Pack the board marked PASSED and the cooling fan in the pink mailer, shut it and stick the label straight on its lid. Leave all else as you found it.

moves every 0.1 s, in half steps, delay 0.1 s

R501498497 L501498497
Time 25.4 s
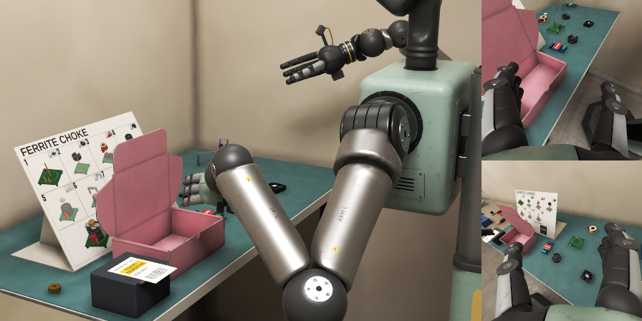C516 R534581738407536491494510599126t500425645i523574647m500574647r477574647e662599741 L489627618494548587599512501126t500576645i523426647m500426647r477426647e528629502

R494496508491506505500
R480490523479514513500
R469486540463524522500 L502500499
R461482555449532531500
R465480562440534536500
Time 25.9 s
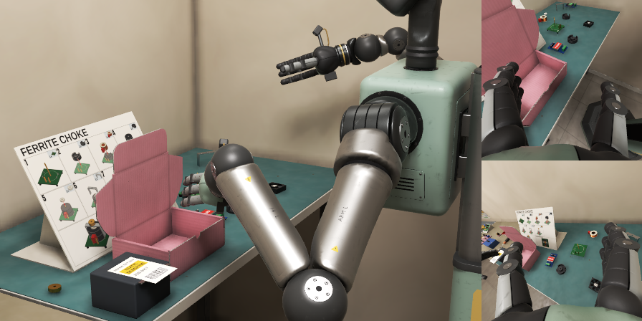C516 R529579745403523497504530595126t500425645i523574647m500574647r477574647e662601740 L489627618494548587599512501126t500576645i523426647m500426647r477426647e528629502

R473480561435534540500
R485482559433532540500e503534484
R496484558431530541500
R503490556431526539500
R509494554429524542500
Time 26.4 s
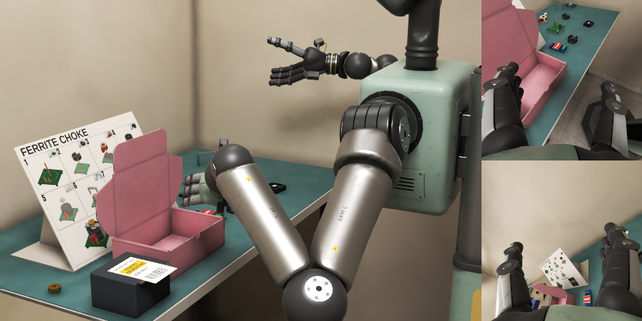C516 R524574762403493522507582557126t500425645i523574647m500574647r477574647e662610737 L489627618494548587599512501126t500576645i523426647m500426647r477426647e528629502

R514500550431522541500
R519504546431518541500e489540485
R520508544430516544500e487540485
R522514543430516544500
R522520541430516544500
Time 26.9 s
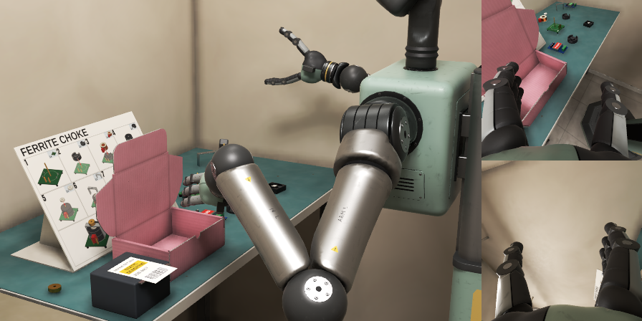C516 R528575777415480548474597496126t500425645i523574647m500574647r477574647e659621732 L489627618494548587599512501126t500576645i523426647m500426647r477426647e528629502

R522524537432514543500
R521530533431514545500
R521534531431514545500
R516538531432514545500
R514542529433514547500
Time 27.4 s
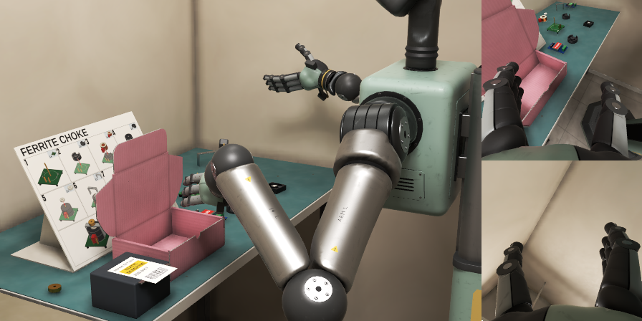C516 R534583787430486570436557449126t500425645i523574647m500574647r477574647e652635727 L489627618494548587599512501126t500576645i523426647m500426647r477426647e528629502

R510546524433514547500
R507548523431514547500
R502550518431514547500
R497552516433516547500
R492554513433516547500
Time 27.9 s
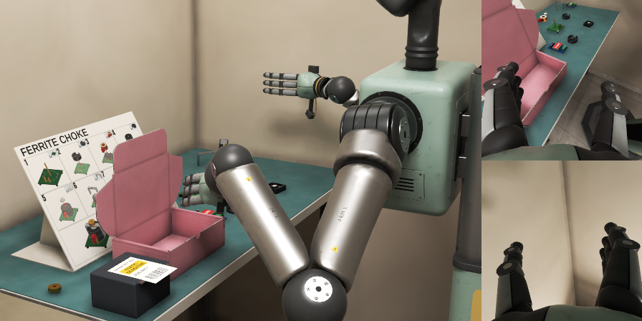C516 R535597794442507582419487444126t500425645i523574647m500574647r477574647e638647721 L489627618494548587599512501126t500576645i523426647m500426647r477426647e528629502

R487554511433518547500
R481554506432520545500
R476554504432520545500
R466554498432522543500
R461550496431524541500
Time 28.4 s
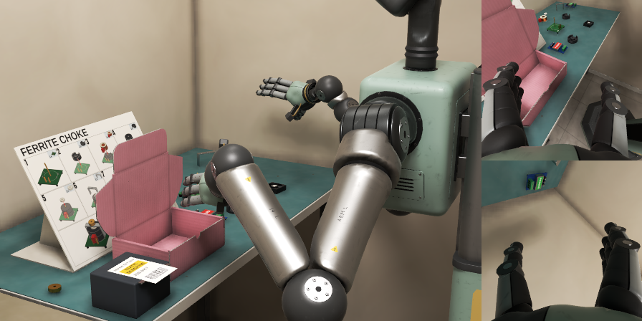C516 R530614797448534578432428486126t500425645i523574647m500574647r477574647e606659708 L489627618494548587599512501126t500576645i523426647m500426647r477426647e528629502

R460546494431524539500
R455542489430526537500
R449536485431530535500
R448530483430532531500
R447522479429532529500
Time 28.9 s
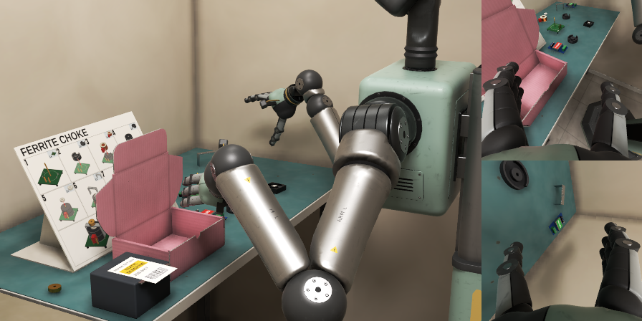C516 R517627793448561559466421551126t500425645i523574647m500574647r477574647e581654702 L488627618494548587599512501126t500576645i523426647m500426647r477426647e528629502

R445512473431534526500
R449500472431534520500
R459488471432536518500
R471482474443532512500
R481482481458524507500
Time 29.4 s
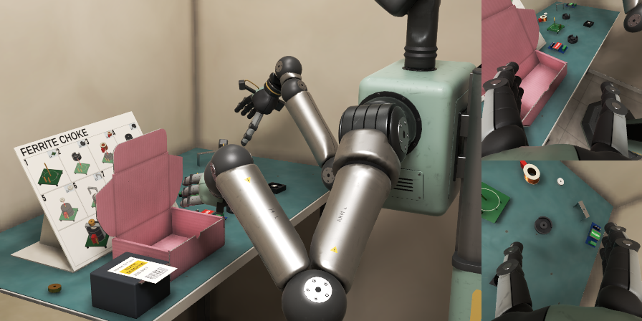C516 R503628786447579530504467594126t500425645i523574647m500574647r477574647e566643709 L488627618494548587599512501126t500576645i523426647m500426647r477426647e528629502

R493486490476514504500
R499494496490506501500
hold
hold
hold
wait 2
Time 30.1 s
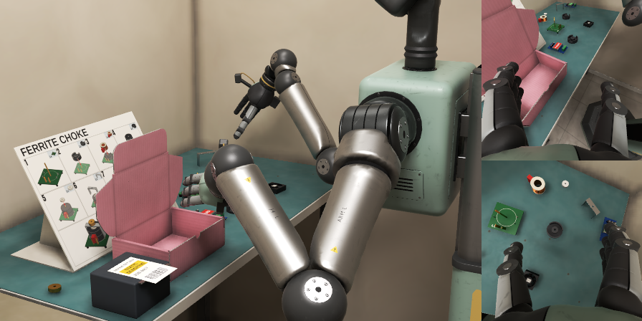C516 R501626783448582522513482598126t500425645i523574647m500574647r477574647e562638712 L489627618494548587599512501126t500576645i523426647m500426647r477426647e528629502

R504498501
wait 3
B504496498
B513488494
B522479489
B525476487
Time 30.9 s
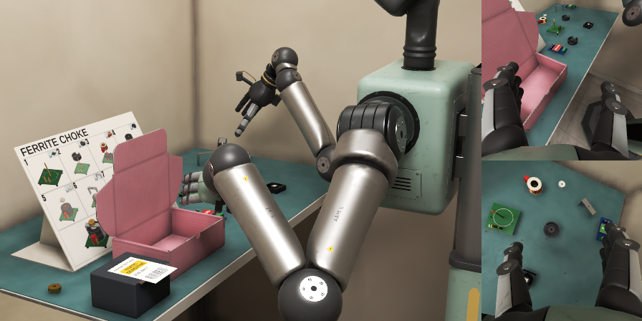C516 R502625790448582523515482597126t500425645i523574647m500574647r477574647e562638719 L487627625495548588599512499126t500576645i523426647m500426647r477426647e523629509

B519481490
B509491496
hold
hold
hold
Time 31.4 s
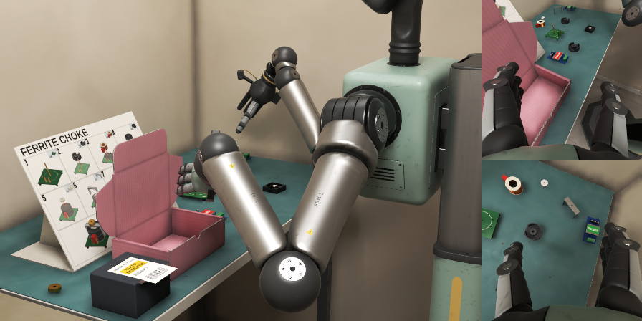C516 R503626800448582524516482597126t500425645i523574647m500574647r477574647e562638727 L485627635496548588599512497126t500576645i523426647m500426647r477426647e520629518

hold
hold
hold
hold
R505494496501500502500
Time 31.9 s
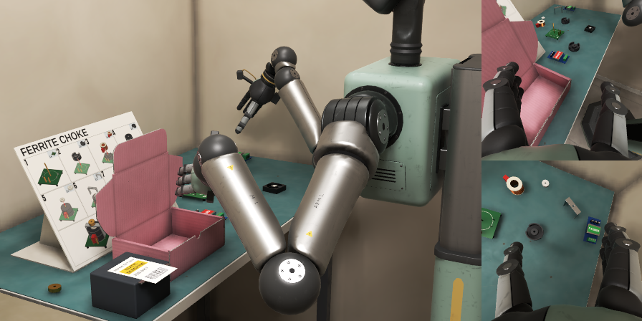C516 R502627800448582524516482597126t500425645i523574647m500574647r477574647e562638726 L484627635497548588599512497126t500576645i523426647m500426647r477426647e520629517

R503498497
R501502504500500500500t500502500i500498500m500498500r500498500
R499510515t500506500i500494500m500494500r500494500
R498518526t500509500i500491500m500491500r500491500
R496526535t500510500i500490500m500490500r500490500
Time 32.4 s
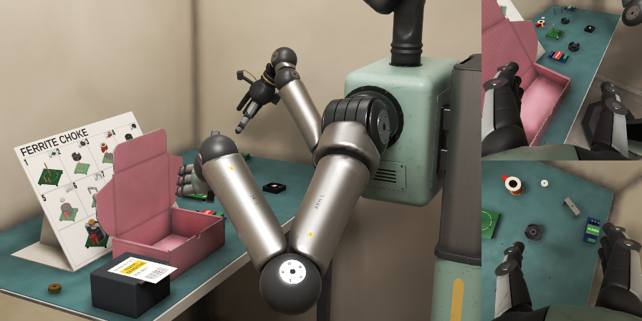C516 R502628802448582524516482597123t500429645i523569647m500569647r477569647e561638726 L484627635497548588599512498126t500576645i523426647m500426647r477426647e520629517

R496532541t500510500i500490500m500490500r500490500
R496538545t500508500i500490500m500490500r500490500
R495538550t500506499i500489499m500489499r500489499
R494540552t500506499i500489499m500489499r500489499
R494542554t500506500i500489500m500489500r500489500
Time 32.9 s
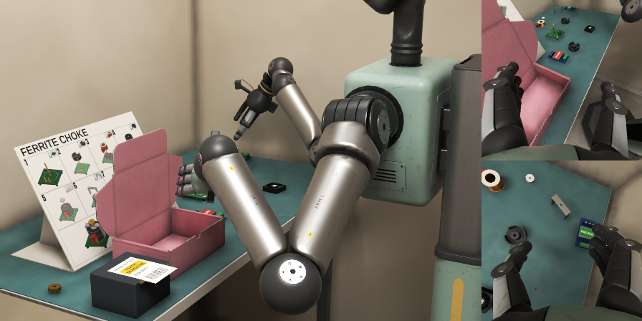C516 R500638814448582523516483597094t500441645i523553647m500553647r477553647e559635728 L484627635497548588599512498126t500576645i523426647m500426647r477426647e520629517

R494542554t500508499i500494500m500494500r500494500
R494542552t500509499i500494500m500494500r500494500
R496540552t500510500i500495500m500495500r500495500
R497536549t500509500
R497532543t500503500i500497500m500497500r500497500
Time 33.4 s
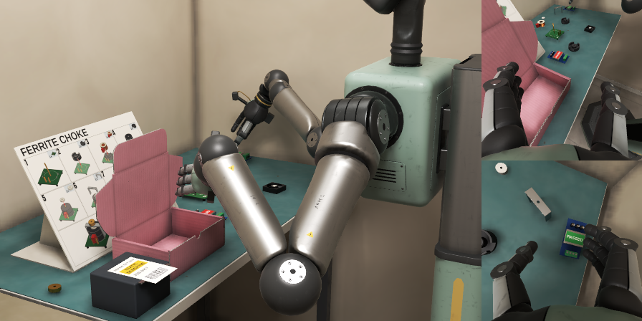C516 R498649829448582523516483597074t500452645i523543646m500543646r477543646e558628734 L484627635497548588599512498126t500576645i523426647m500426647r477426647e520629517

R497528537t500498500i500499500m500499500r500499500
R497522528t500499500
R498514520t500504500
R501506510t500509500i500496500m500496500r500496500
Rt500501500i500500501m500500501r500500501
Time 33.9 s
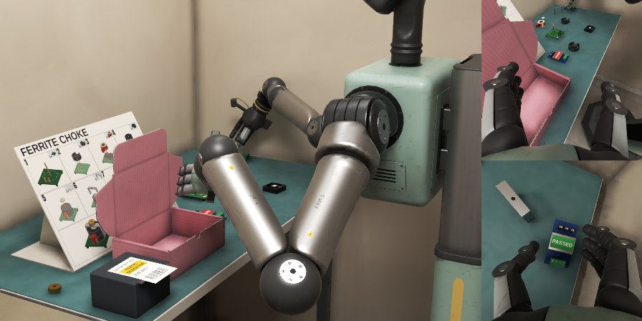C516 R497656837448582524516482597067t500456645i523541646m500541646r477541646e559622740 L485627635497548588599512498126t500576645i523426647m500426647r477426647e520629517

Rt500501500i500501500m500501500r500501500
hold
Ri500501500m500501500r500501500
Rt500501500i500499500m500499500r500499500
R498506501500502500500t500502500
R493516504501504502500t500501500i500499500m500499500r500499500
R493522504501506502500
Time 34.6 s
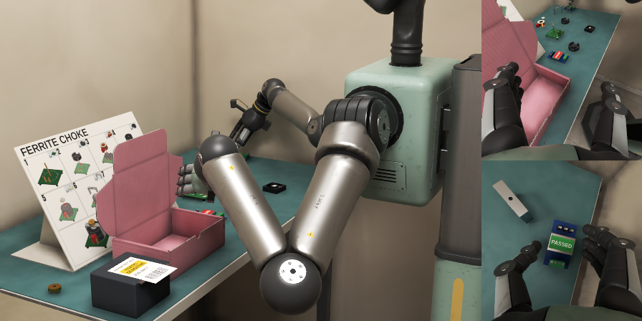C516 R496657837448582524517482597065t500458645i523541647m500541647r477541647e559622740 L485627635497548588599512497126t500576645i523426647m500426647r477426647e520629517

R495522504
R496524501500502500500
R498520501
R500514500
hold
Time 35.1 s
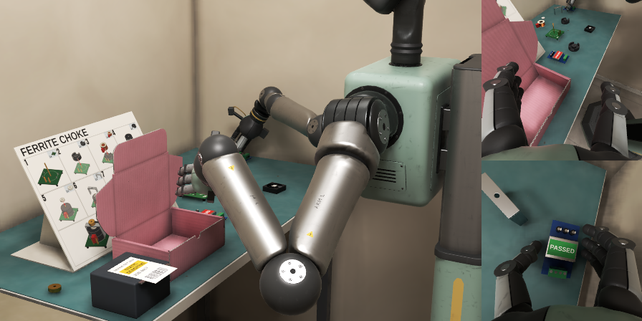C516 R495664838449582526520482596065t500458645i523541647m500541647r477541647e559622740 L485627635497548588599512498126t500576645i523426647m500426647r477426647e520629517

hold
Rt500501500
Rt500504500i500496500m500496500r500496500
Rt500508500i500492500m500492500r500492500
Rt500511500i500489500m500489500r500489500
Rt500512500i500488500m500488500r500488500
Rt500512500i500489500m500489500r500489500
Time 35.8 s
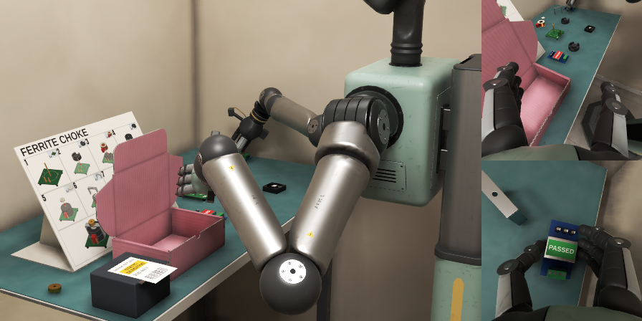C516 R495664839448582526520482596050t500465645i523532647m500533647r477532647e559622740 L485627635497548588599512497126t500576645i523426647m500426647r477426647e520629517

Rt500503499i500500499m500498499r500500499
Rt500508497i500501499m500496498r500499498
Rt500513496i500499499m500494498r500495498
Ri500497499
Rt500514497i500494499m500490499r500489498
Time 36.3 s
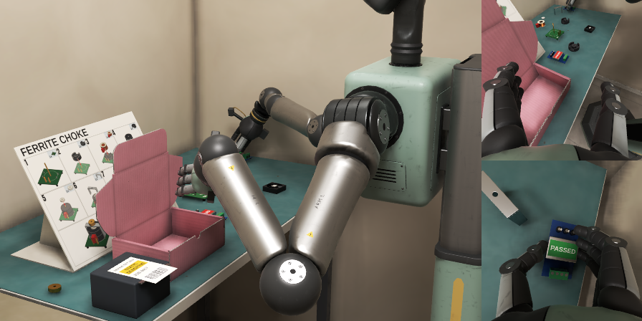C516 R495664839448582526520482596043t500470644i523526646m500531646r477531646e559622740 L485627635497548588599512497126t500576645i523426647m500426647r477426647e520629517

Rr500488498
Rm500489498
Ri500498500r500487498
R502486499
R501466497
R502446499
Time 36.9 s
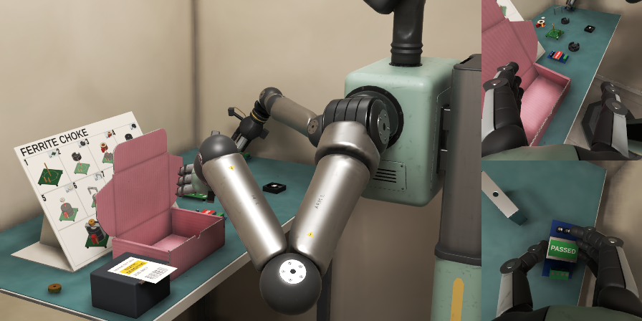C516 R495663838449582526520482596043t500470644i523521645m500531647r477531647e559622740 L485627635497548588599512497126t500576645i523426647m500426647r477426647e520629517

R501436497
R492436482t500514497i500498500m500497500r500484496
R477444461501498502500t500509498i500500501m500502501r500485496
R467460437t500506499m500500501r500486497
R464476421500498500500t500504500i500503501m500501501r500488498
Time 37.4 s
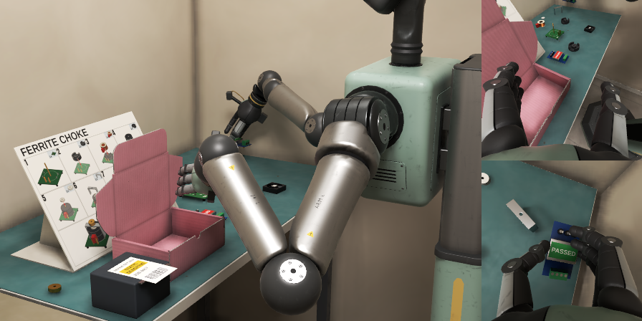C516 R492649835448581526520482596032t500472644i523520645m500522645r477532647e556621739 L485627635497548588599512497126t500576645i523426647m500426647r477426647e520629517

R465498417t500505499i500501500m500499500r500487497
R465516423t500508498r500486497
R470522438t500510497i500498499m500498499
R476516457500502500500t500508498i500500499m500499500r500488498
R486508477t500505499i500502500m500501500r500489498
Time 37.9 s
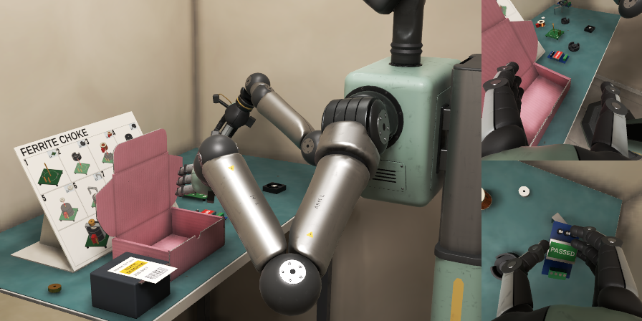C516 R482649815448581526519482597034t500471645i523522646m500522646r477531647e554631726 L484627635497548588599512497126t500576645i523426647m500426647r477426647e520629517

R495502491
hold
hold
hold
hold
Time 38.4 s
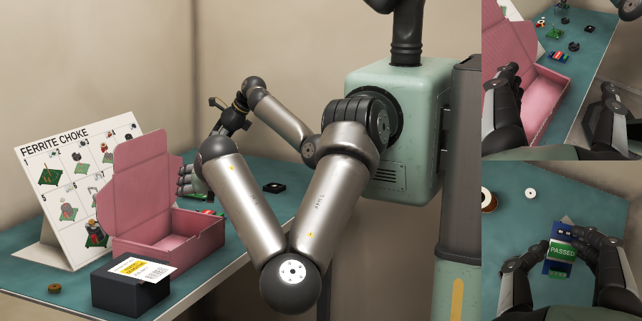C516 R480650812448581526520482596035t500471645i523523646m500523646r477531647e553632724 L484627635497548588599512497126t500576645i523426647m500426647r477426647e520629517

hold
R502490499e499490503 L502490499e496490501
R502478499e499478503 L502478499e496478501
R504466501e499464503 L504466499e498466501
R504456501e499456503 L504456499e496458501
R502446499e499452504 L504446499e492452501
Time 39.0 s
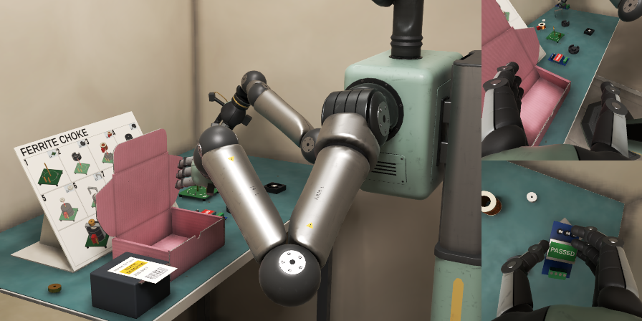C516 R480645812448581526520482596035t500471645i523523646m500523646r477531647e553628724 L484622635497548588599512498126t500576645i523426647m500426647r477426647e520625517

R502448499e499452504 L502448499e492452501
R502452499e499454503 L503454501e494454500
R502456499e499456503 L503456501e496456499
R502458499e499456503 L502458499e498458501
R504460499e498456501 L504460499e498460501
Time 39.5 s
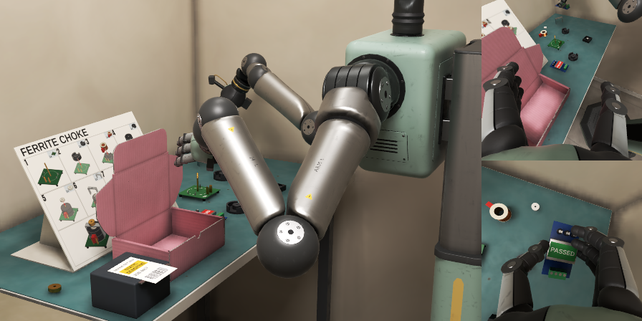C516 R480632812448581526520482596035t500471645i523523646m500523646r477531647e553616725 L484609635497548588599512498126t500576645i523426647m500426647r477426647e519612517

R504458499e499456503 L504458499e498460501
R502456499e499456503 L502456499e496458501
R502456499e499456503 L502458499e496458501
R502460499e499458503 L504460499e498460501
R502462499e499458503 L504462499e498460501
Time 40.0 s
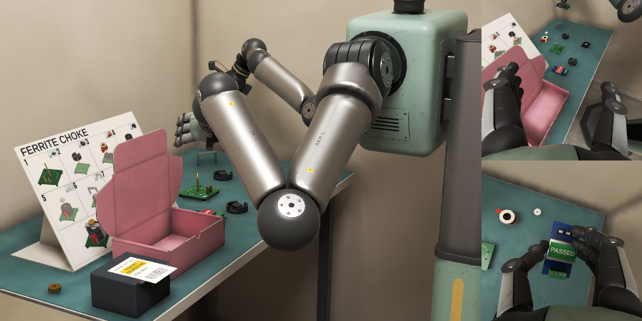C516 R480620812448581526520482596035t500471645i523523646m500523646r477531647e553605725 L484598635497548588599512497126t500576645i523426647m500426647r477426647e519601517

R504460499e499458503 L502460499e498460501
R504460499e499458503 L503460501e496460501
R502460499e499458503 L504460501e496460501
R502464499e501460502 L504464499e501464502
R503474501e500464500 L502474499e505470503
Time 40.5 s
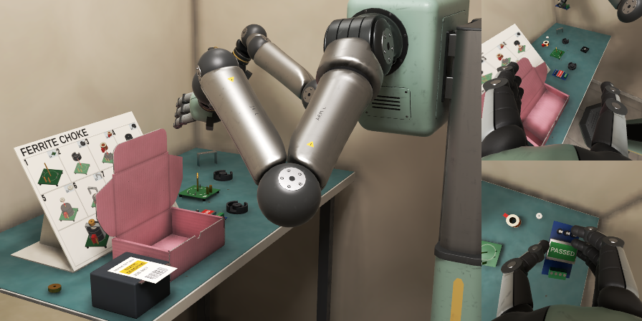C516 R480610812448581526520482596035t500471645i523523646m500523646r477531647e553594725 L484587635497548588599512497126t500576645i523426647m500426647r477426647e519591517

R504488501e500478500 L502488499e503484501
hold
hold
hold
hold
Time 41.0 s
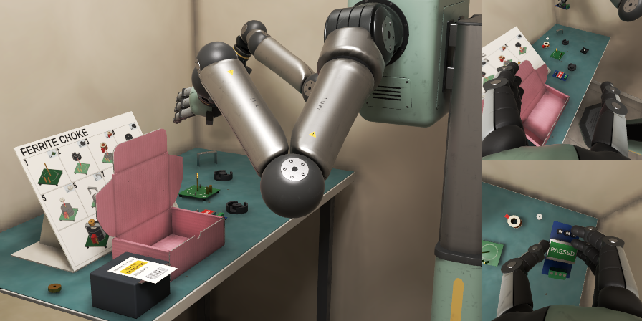C516 R480608812448581526520482596035t500471645i523523646m500523646r477531647e554590724 L484585635497548588599512498126t500576645i523426647m500426647r477426647e520587517

hold
B497504501
B489511503
B480521506
B471530508
B464537510
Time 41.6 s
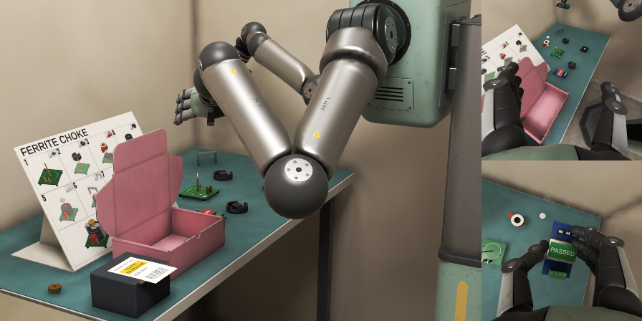C516 R480609807448582525519483597035t500471645i523523646m500523646r477531647e554590718 L486585630496549587599511498126t500576645i523426647m500426647r477426647e523587511

B459542512
B456545513
B456545512
B458544512
B461541511
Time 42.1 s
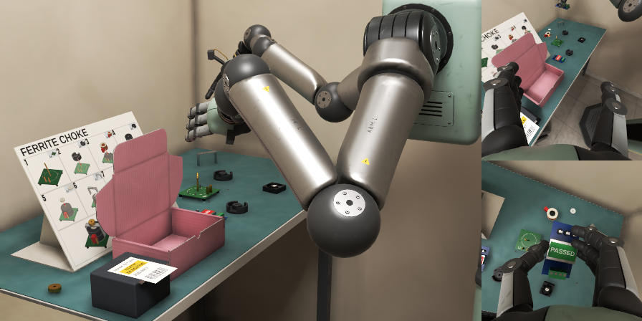C516 R481608769447581523515482597035t500471645i523523646m500523646r477531647e559590686 L495585593492548587599512503126t500576645i523426647m500426647r477426647e536587477

B466535510
B472528508
B481520506
B490511503
hold
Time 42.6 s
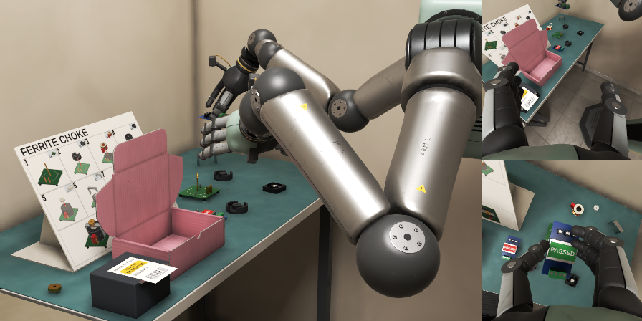C516 R483607741446581522511481598035t500471645i523523646m500523646r477531647e563590661 L502585565489548587599512506126t500576645i523426647m500426647r477426647e547587452

hold
hold
hold
hold
hold
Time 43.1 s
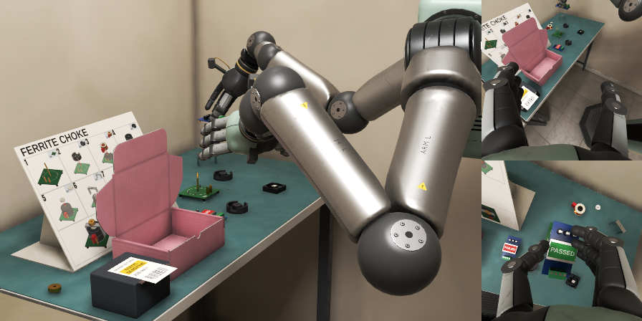C516 R482609742446582521511482598035t500471645i523523646m500523646r477531647e563590660 L502585566489548587599512506126t500576645i523426647m500426647r477426647e548587451

hold
hold
hold
hold
hold
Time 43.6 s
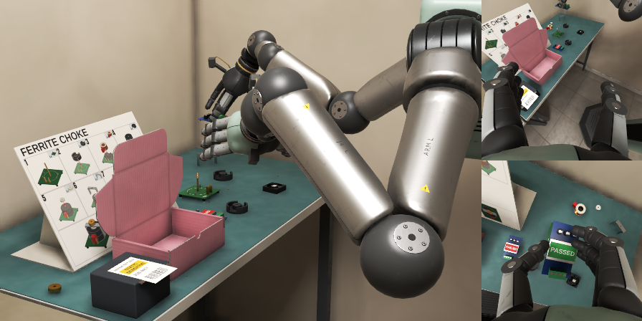C516 R483608741446581521511482598035t500471645i523523646m500523646r477531647e563590660 L502585565489548587599512506126t500576645i523426647m500426647r477426647e548587451

Re506504504
hold
Re511506509
hold
R504500499t500506499i500499500r500488497e509504510 Lt500499500i500501500m500501500r500501500
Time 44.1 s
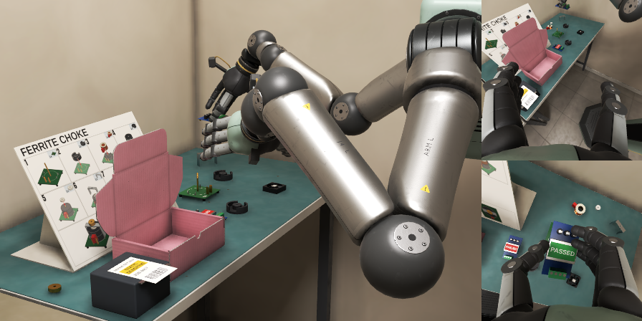C516 R483608741446581522511482598035t500471645i523523646m500523646r477531647e565591661 L502585565489548587599512506126t500576645i523426647m500426647r477426647e548587451

R508500479t500505499i500500501r500489497e511514496 L491504511496500501500t500495500i500505500m500505500r500505500
R514502458502500499500e514528479 L474508525491502505500t500492500i500508500m500508500r500508500
R514502439501500497500 L459510534485502507500t500490500i500510500m500510500r500510500
R514504426501498497500i500500499 L449512537483502507500t500490500i500510500m500510500r500510500e409448519
R515504424503498497500t500508498i500499499m500499500r500489498 L445512539483502507500t500491500i500510500m500510500r500510500e413454530
